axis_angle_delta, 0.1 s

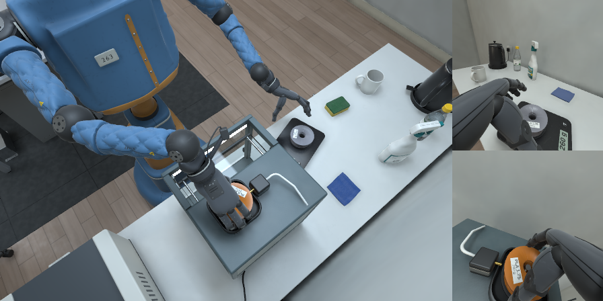R 706 -6 1220, 7 25 -97, 98 -17 2, 93, tips 17 -12 122, 28 96 125, 6 99 125, -17 93 121. L 505 435 952, 59 -28 -76, -50 -87 -7, 96, tips 17 22 117, 30 -116 118, 6 -117 119, -19 -116 116. Camera 873 -130 1924, -38 24 -89, 60 80 -4

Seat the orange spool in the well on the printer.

right position: -0.1 -0.1 -0.9; rotation: -0.74 0.35 -0.58 0.1; gripper: 7.8; thumb: 0.1 2.4 0.4; index: 0.0 -1.5 0.1; middle: 0.0 -0.9 0.0; ring: -0.2 -0.3 0.0
left position: -1.9 -0.8 0.7; rotation: -0.22 -0.62 -0.75 0.3; thumb: 0.0 0.0 0.0; index: 0.0 0.0 0.0; middle: 0.0 0.0 0.0; ring: 0.0 0.0 0.0
